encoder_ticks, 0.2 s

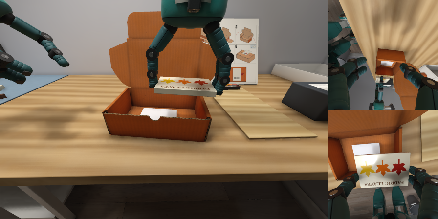R joints 130 46 -107 111 -71 61 0, 415 -39 923, 0 2 -100, -14 -99 -2, 104, tips 0 -61 146, 12 61 147, -12 61 147. L joints 74 92 -57 113 -56 63 31, 428 229 953, -1 -57 -82, 100 -2 -1, 72, tips 0 45 146, 12 -44 147, -12 -44 146. Torso joints 439. Base. Head 0 32. Camera 194 0 999, 85 0 -53, 0 -100 0
3528,2572,833,3311,1241,2743,2049,104,0,-61,146,12,61,147,-12,61,147,2894,3094,1402,3338,1416,2765,2404,72,0,45,146,12,-44,147,-12,-44,146,439,0,0,2048,2048,2411

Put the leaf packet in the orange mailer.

3519,2479,863,3216,1256,2762,2039,90,0,-52,148,12,53,148,-12,55,148,2894,3094,1402,3338,1416,2764,2404,72,0,45,145,12,-44,147,-12,-44,146,439,0,0,2048,2048,2411
